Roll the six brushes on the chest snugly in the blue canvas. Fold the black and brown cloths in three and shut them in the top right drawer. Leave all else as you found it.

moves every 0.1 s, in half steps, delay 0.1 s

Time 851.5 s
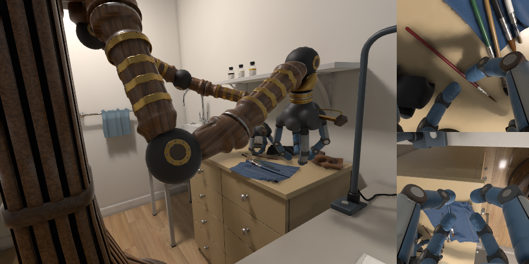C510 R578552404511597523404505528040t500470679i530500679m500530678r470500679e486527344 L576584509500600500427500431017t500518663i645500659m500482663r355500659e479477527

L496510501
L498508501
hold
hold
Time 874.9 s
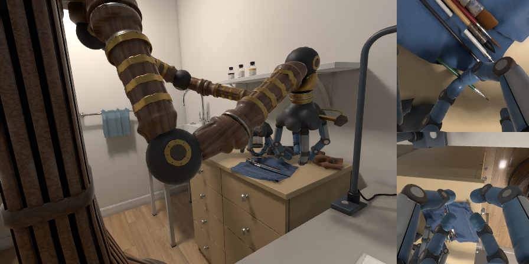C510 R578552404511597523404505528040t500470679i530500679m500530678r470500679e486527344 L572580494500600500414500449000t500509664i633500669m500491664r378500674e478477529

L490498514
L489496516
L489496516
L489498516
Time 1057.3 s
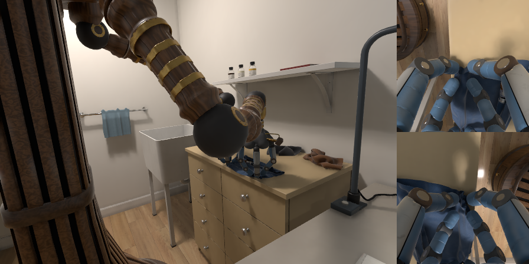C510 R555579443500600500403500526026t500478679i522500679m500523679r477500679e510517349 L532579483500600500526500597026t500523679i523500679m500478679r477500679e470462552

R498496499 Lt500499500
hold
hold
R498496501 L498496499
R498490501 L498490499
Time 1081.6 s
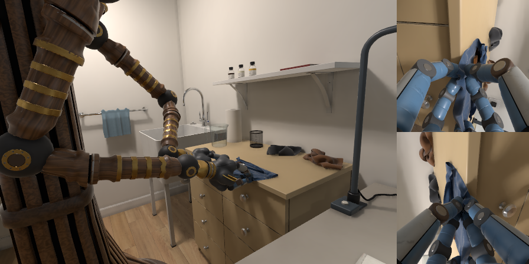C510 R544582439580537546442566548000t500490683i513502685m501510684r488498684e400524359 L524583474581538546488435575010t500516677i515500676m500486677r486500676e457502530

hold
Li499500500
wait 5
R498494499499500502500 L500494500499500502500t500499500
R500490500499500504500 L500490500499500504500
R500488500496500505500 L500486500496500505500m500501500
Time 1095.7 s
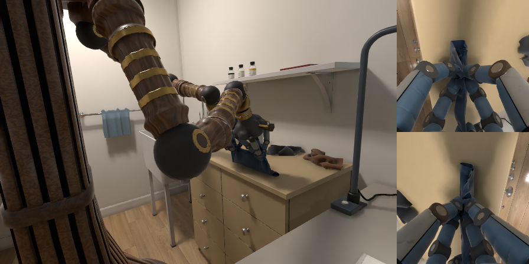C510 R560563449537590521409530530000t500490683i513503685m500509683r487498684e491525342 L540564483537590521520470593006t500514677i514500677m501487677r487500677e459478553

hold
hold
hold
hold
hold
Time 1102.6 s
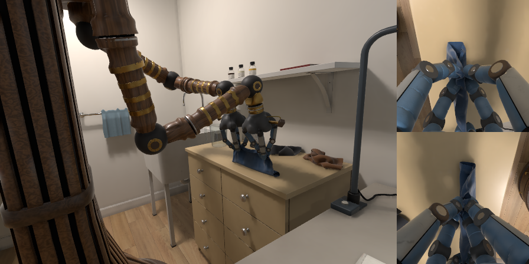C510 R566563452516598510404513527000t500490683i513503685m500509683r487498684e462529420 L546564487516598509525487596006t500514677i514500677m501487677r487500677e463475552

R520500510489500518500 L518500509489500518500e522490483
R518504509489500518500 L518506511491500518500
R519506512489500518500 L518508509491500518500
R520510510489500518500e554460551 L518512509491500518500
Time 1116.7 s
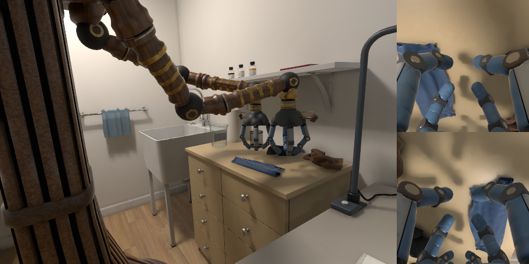C510 R593562457500600500403500526050t500465679i535500679m500535679r465500679e490509442 L571568500500600500526500597050t500535679i534500679m500466679r465500679e477470538

R498486464e506500495
R496488465501500498500e501502496
R493490467501500496500
R491492466502500494500
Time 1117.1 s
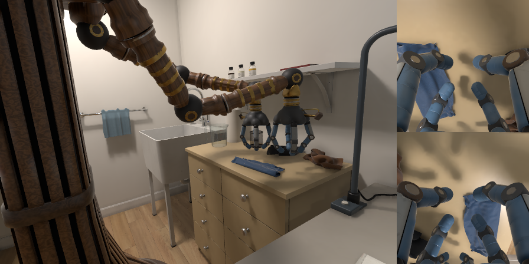C510 R592560448502600501403502526050t500465679i535500679m500535679r465500679e489511440 L571568500500600500526500597050t500535679i534500679m500466679r465500679e477470538

R489492466504500493500
R487494465504500493500
R484494462504500493500
R484494464504500493500
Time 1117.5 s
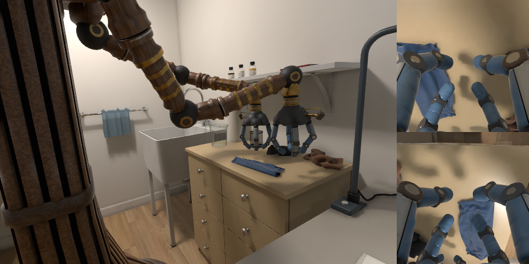C510 R590559440508600505404507526050t500465679i535500679m500535679r465500679e484517435 L571568500500600500526500597050t500535679i534500679m500466679r465500679e477470538

R482496463504500493500e482516482
R479496465504502495500
R480496469504500495500
R481498472504500495500
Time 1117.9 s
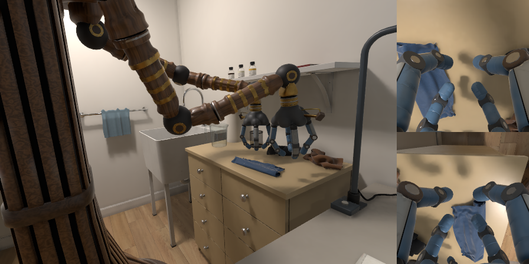C510 R587558434512599507404510526050t500465679i535500679m500535679r465500679e479521429 L571568500500600500526500597050t500535679i534500679m500466679r465500679e477470538

R484498477
R487498481501500498500
R489498486501500498500
R493500494501500498500
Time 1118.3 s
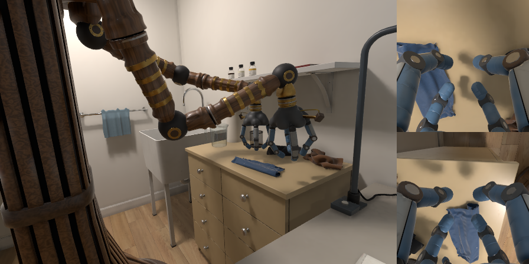C510 R584558430515599508404512527050t500465679i535500679m500535679r465500679e475524425 L571568500500600500526500597050t500535679i534500679m500466679r465500679e477470538

R496498499
hold
hold
L495496494t500502500i503500500m500497500r497500500
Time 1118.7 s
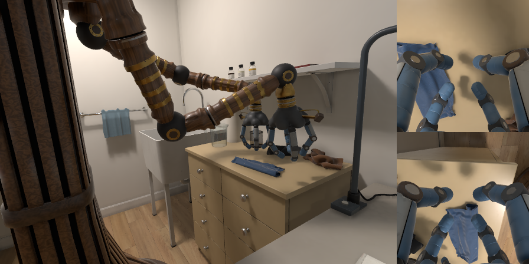C510 R584558430515598508404512527050t500465679i535500679m500535679r465500679e475525425 L571568500500600500526500597050t500535679i534500679m500466679r465500679e477470538

L493496488t500508500i509500500m500491500r491500500
L491494483500498500500t500513500i514500500m500486500r486500500
L489494480t500516500i517500500m500483500r484500500e506496493
L488492476i512500500m500488500e506494495
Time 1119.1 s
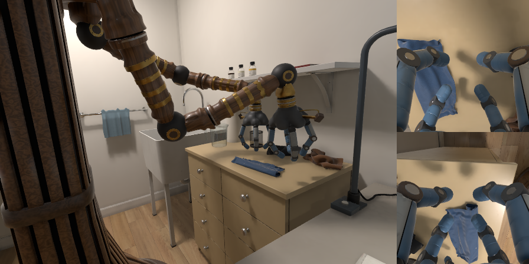C510 R584558430515598508404512527050t500465679i535500679m500535679r465500679e475524425 L569567497500600500525500597076t500548679i547500679m500453679r453500679e477470538

L487492473499498502500
L484494470
L483494466
L483496466498498499500
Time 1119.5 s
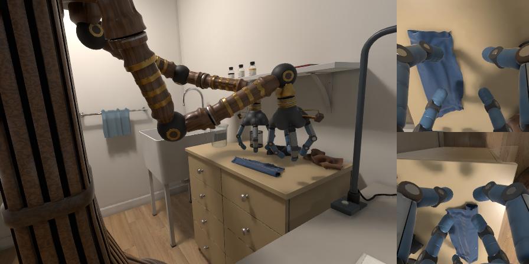C510 R584558430515598508404512527050t500465679i535500679m500535679r465500679e475524425 L567566490499600500524500597088t500554679i554500679m500446679r447500679e477470538

L483496466
L483498466499498502500
L483498466
L483502466499498502500
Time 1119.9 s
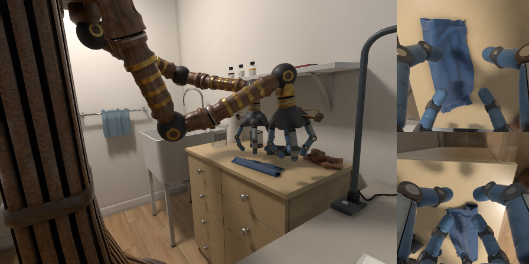C510 R584558430515598508404512527050t500465679i535500679m500535679r465500679e475524425 L563566482499600499523501597088t500554679i554500679m500446679r447500679e477471536

L482504461498498501500
L481508459498498501500e507506483
L480510461499496502500
L482514468499496504500
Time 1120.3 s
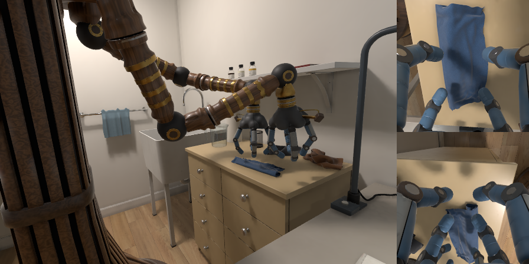C510 R584558430515598508404512527050t500465679i535500679m500535679r465500679e475524425 L560568474498600498521502598088t500554679i554500679m500446679r447500679e478472534

L485518475
L490522485498498501500
L493524494
L496526501
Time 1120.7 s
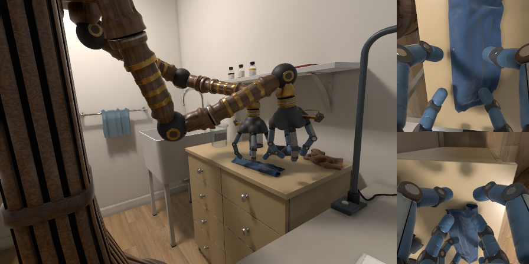C510 R584558430515598508404512527050t500465679i535500679m500535679r465500679e475524425 L558574471496600497519504598088t500554679i554500679m500446679r447500679e478476531

L498526501
L496526499
L496524499
L496520499
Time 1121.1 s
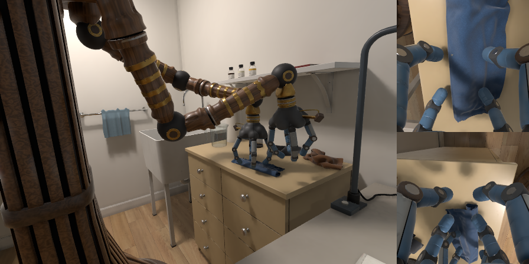C510 R584558430515598508404512527050t500465679i535500679m500535679r465500679e475524425 L558579470496600497519504598088t500554679i554500679m500446679r447500679e477479529

L498514501
L499506502
L501502502
L501502502
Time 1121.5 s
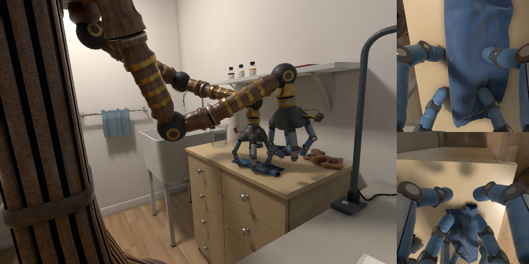C510 R584558430515598508404512527050t500465679i535500679m500535679r465500679e475524425 L558581471496600497519504598087t500553679i554500679m500446679r447500678e477479528

L503500503r498500501
L503500503e509494492
L503500503
L503500503
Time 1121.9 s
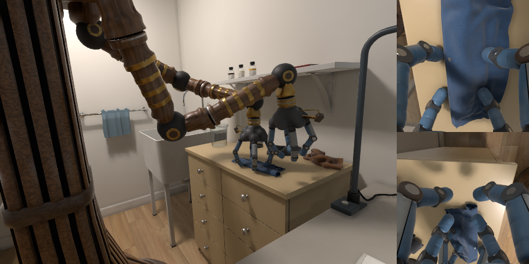C510 R584558430515598508404512527050t500465679i535500679m500535679r465500679e475524425 L559581471496600497519503598087t500553679i554500679m500446679r447500679e478478527

L501500502t500501500
Lr497500501
hold
Lt500501500
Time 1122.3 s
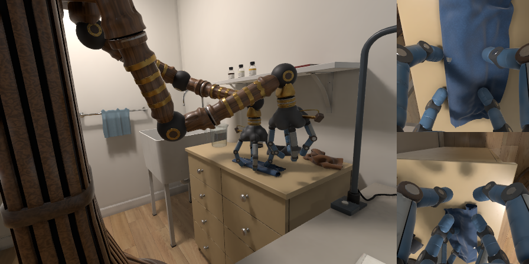C510 R584558430515598508404512527050t500465679i535500679m500535679r465500679e475524425 L560581472496600497519504598088t500554679i554500679m500446679r447500679e478478527

hold
L498500501r497501501
hold
Lr496501501
L496498499502500499500
L497496495503500497500
L498494493503500497500
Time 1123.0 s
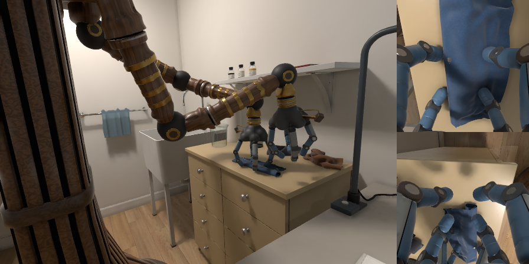C510 R584558430515598508404512527050t500465679i535500679m500535679r465500679e475524425 L560581471498600498519502598088t500554679i554500679m500446679r445500679e478478528

L498494491504500495500r499500500
L499496489504500495500r502500499
L499500489504500495500
L499502489
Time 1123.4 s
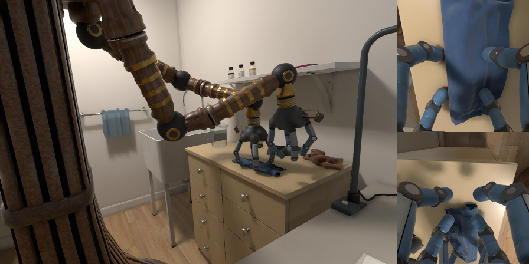C510 R584558430515598508404512527050t500465679i535500679m500535679r465500679e475524425 L560580469501600501519499598088t500554679i554500679m500446679r445500679e478478527

L498502493501500498500
L499500498501500498500
hold
hold
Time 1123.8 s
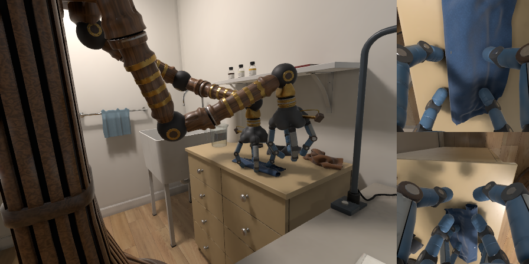C510 R584558430515598508404512527050t500465679i535500679m500535679r465500679e475524425 L560581468502600501519498598088t500554679i554500679m500446679r445500679e479478527

hold
hold
L498498501
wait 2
Li499500500
Lt500495500i495500500m500505500r505500500
hold
Li495500500
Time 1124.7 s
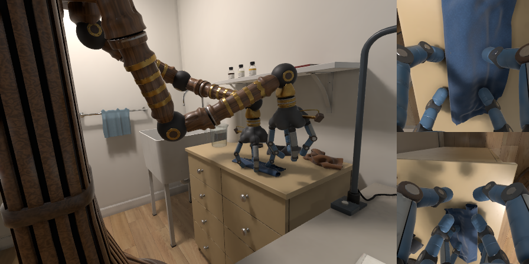C510 R584558430515598508404512527050t500465679i535500679m500535679r465500679e475524425 L560581468502600501519498598080t500550679i550500679m500450679r449500679e479478527

Lt500496500i495500500m500505500r505500500
Lt500496500i495500500m500505500
Lt500496500i495500500r505500500
Lt500496500i495500500m500505500r505500500
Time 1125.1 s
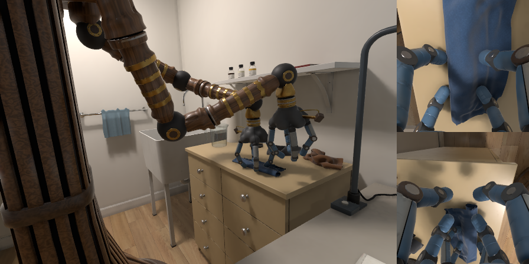C510 R584558430515598508404512527050t500465679i535500679m500535679r465500679e475524425 L560581468502600501519498598071t500545679i544500679m500455679r454500679e479478527

Lt500496500i495500500m500505500r505500500
Lt500496500i495500500m500505500r505500500
Lt500496500i494500500m500505500r505500500
Lt500496500i494500500m500505500r505500500
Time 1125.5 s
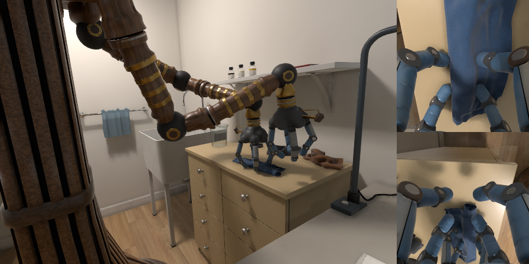C510 R584558430515598508404512527050t500465679i535500679m500535679r465500679e475524425 L560581468502600501519498598061t500541679i539500679m500460679r459500679e479478527

Lt500496500i494500500m500505500r505500500
Lt500496500i494500499m500505500r505500500
Lt500495500i493501499m500505500r505500500
Lt500495500i493501499m500505500r505500500
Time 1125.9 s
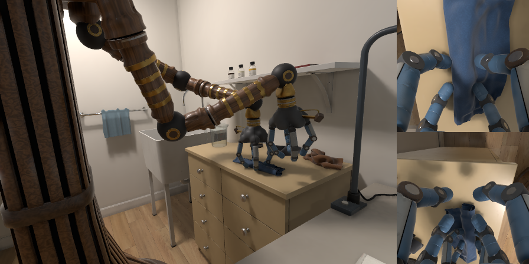C510 R584558430515598508404512527050t500465679i535500679m500535679r465500679e475524425 L560581468502600502519498598051t500536679i533499679m500466679r465501679e479478527

Lt500495500m500506500r505499500
Lt500495500i494501500m500506500r505499500
Lt500495500i495500500m500506500r505500500
Lt500494500i494500500m500506500r506500500
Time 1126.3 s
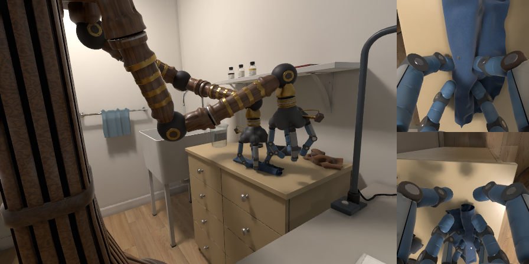C510 R584558430515598508404512527050t500465679i535500679m500535679r465500679e475524425 L560581468502600501519498598041t500532679i529499680m500471679r470500679e479478527

Lt500494499i493501499m500506499r506500499
Lt500493499i493501499m500507499r506500499
Lt500494499i493501499m500506499r506500499
Lt500494500i493501499m500506500r506500500
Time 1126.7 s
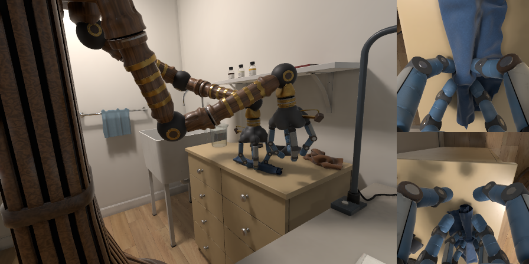C510 R584558430515598508404512527050t500465679i535500679m500535679r465500679e475524425 L560581468502600501519498598030t500526680i524498680m500477680r475501680e479478527

Lt500499499i497502498m500507499r506499499
Li498502498m499508499r501499499
Lt500497498i496502498m499504498r504499498
L498502501t500493498i492501497m499507496r508498497
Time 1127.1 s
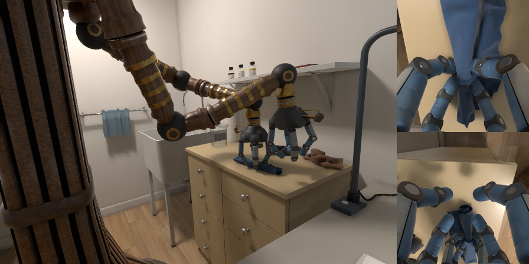C510 R584558429515598508404512527050t500465679i535500679m500535679r465500679e475524425 L560580468502600501519498598027t500526679i523499679m501479680r475502680e479478527

hold
Lr508498497
hold
hold
